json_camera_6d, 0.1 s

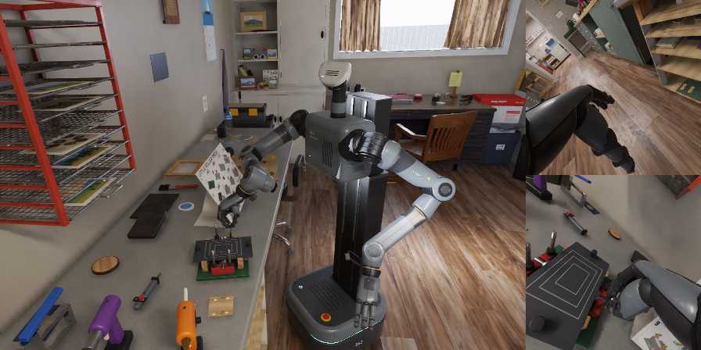R -131 196 1311, 3 92 40, -100 4 0, 8, tips 17 35 124, 25 59 124, 6 60 124, -14 43 56. L 351 488 1168, 4 91 41, 33 -40 85, 96, tips 17 13 122, 29 -106 123, 6 -107 125, -18 -107 121. Base. Camera 1568, -4 -91 -41
{"right": {"position": [-0.131, 0.196, 1.311], "rotation": [0.016, 0.402, -0.916, -0.999, 0.037, -0.001], "gripper": 0.008, "thumb": [0.017, 0.035, 0.124], "index": [0.025, 0.059, 0.124], "middle": [0.006, 0.060, 0.124], "ring": [-0.014, 0.043, 0.056]}, "left": {"position": [0.351, 0.488, 1.168], "rotation": [-0.942, -0.107, 0.319, 0.335, -0.400, 0.853], "gripper": 0.096, "thumb": [0.017, 0.013, 0.122], "index": [0.029, -0.106, 0.123], "middle": [0.006, -0.107, 0.125], "ring": [-0.018, -0.107, 0.121]}, "base": [0.000, 0.000, 0.000]}

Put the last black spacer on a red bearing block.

{"right": {"position": [-0.133, 0.197, 1.311], "rotation": [0.015, 0.402, -0.915, -0.999, 0.037, -0.001], "gripper": 0.000, "thumb": [0.018, 0.046, 0.121], "index": [0.025, 0.055, 0.123], "middle": [0.006, 0.054, 0.121], "ring": [-0.014, 0.043, 0.056]}, "left": {"position": [0.351, 0.488, 1.168], "rotation": [-0.942, -0.107, 0.319, 0.335, -0.399, 0.854], "gripper": 0.096, "thumb": [0.017, 0.013, 0.122], "index": [0.029, -0.106, 0.123], "middle": [0.006, -0.107, 0.125], "ring": [-0.018, -0.107, 0.121]}, "base": [0.000, 0.000, 0.000]}
